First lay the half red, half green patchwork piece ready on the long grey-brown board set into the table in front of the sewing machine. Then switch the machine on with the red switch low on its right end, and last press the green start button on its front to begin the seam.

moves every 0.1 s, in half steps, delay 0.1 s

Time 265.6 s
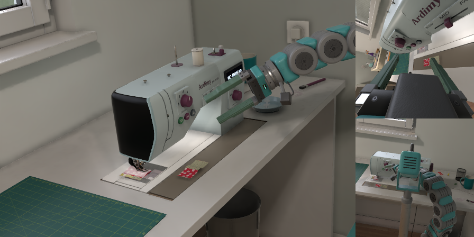C521 R509611539410543489533582547080e633577551

hold
hold
hold
hold
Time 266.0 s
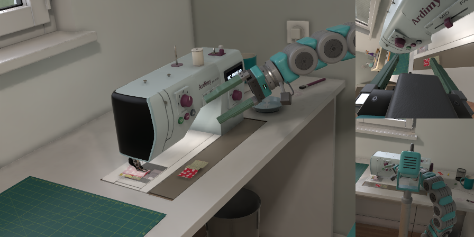C521 R509611539410543489533582547080e633577551

hold
hold
hold
hold
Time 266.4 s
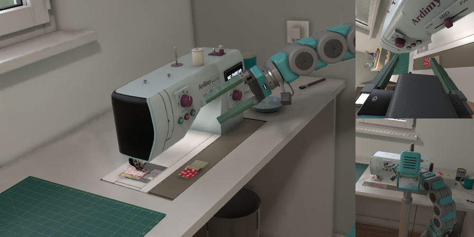C521 R509611539410543489533582547080e633577551

done
